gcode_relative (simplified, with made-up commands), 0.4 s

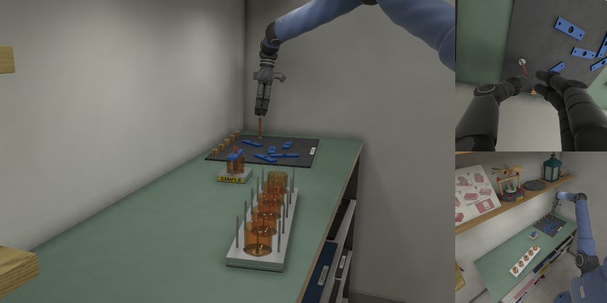R 118 -1180 127, 23 12 -97, 46 86 22, 13, tips 0 -19 177, 15 17 178, -15 17 178. Base. Camera 1081 323 415, -46 -85 -25, -88 47 0

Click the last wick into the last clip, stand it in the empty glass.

G91 G1 X0.4 Y-0.4 Z-3.2 A0.1 B0.1 C-0.3 S12.8
